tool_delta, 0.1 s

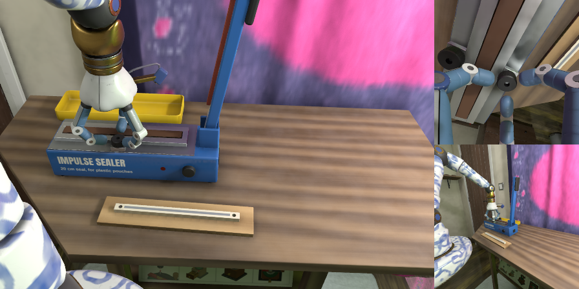R -167 435 518, 0 100 0, -9 0 -100, 34, tips 0 -25 132, 22 13 133, -22 13 132. Base. Camera 527, 2 65 76, 100 -3 0

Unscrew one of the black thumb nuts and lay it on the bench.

R501500510500500500501t500500500i500499500m499500500 B500500500
